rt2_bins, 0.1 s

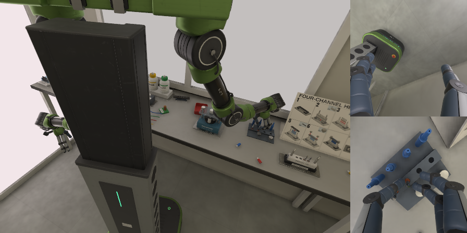R 484 -647 900, 4 -23 -97, -75 -65 12, 20, tips 0 -15 145, 12 30 146, -12 14 146. L 195 548 764, -4 -24 -97, 87 47 -15, 126, tips 0 75 145, 12 -74 147, -12 -74 147. Base. Camera -487 -251 1663, 77 13 -63, 19 -98 4

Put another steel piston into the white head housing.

0 128 128 128 128 128 128 214 128 128 128 128 128 128 128 128 128 128 128 128 128 128 128 0 128 128 128 128 128 128 128 128 128 128 128 128
